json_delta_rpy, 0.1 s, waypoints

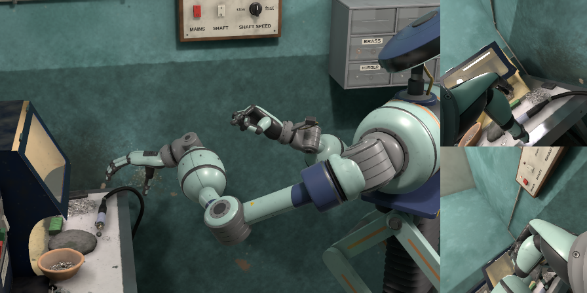R 465 160 306, 32 95 2, 84 -30 46, 0, tips 21 44 80, 17 47 124, 6 43 74, -10 40 66. L 731 298 111, 41 27 -87, -72 -49 -49, 95, tips 15 9 124, 21 -102 126, 4 -101 125, -12 -100 121. Camera -556 1629 1015, 54 -74 -40, -81 -59 -1

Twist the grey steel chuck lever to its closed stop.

{"right": {"position": {"x": 0.0, "y": 1.1, "z": -0.9}, "rotation": {"roll": -0.4, "pitch": 0.1, "yaw": 0.0}, "thumb": {"thumb_x": -0.7, "thumb_y": -0.1, "thumb_z": 0.9}, "index": {"index_x": -0.3, "index_y": 0.6, "index_z": 0.5}, "middle": {"middle_x": 0.0, "middle_y": 0.0, "middle_z": -0.1}, "ring": {"ring_x": 0.0, "ring_y": 0.0, "ring_z": -0.1}}, "left": {"position": {"x": -8.1, "y": -3.9, "z": 4.2}, "rotation": {"roll": 1.8, "pitch": -2.0, "yaw": 0.5}, "grip": 1.00, "thumb": {"thumb_x": 0.0, "thumb_y": 3.3, "thumb_z": -1.4}, "index": {"index_x": 0.0, "index_y": -3.9, "index_z": -1.6}, "middle": {"middle_x": 0.0, "middle_y": -5.4, "middle_z": -0.8}, "ring": {"ring_x": 0.0, "ring_y": -6.0, "ring_z": 0.0}}}
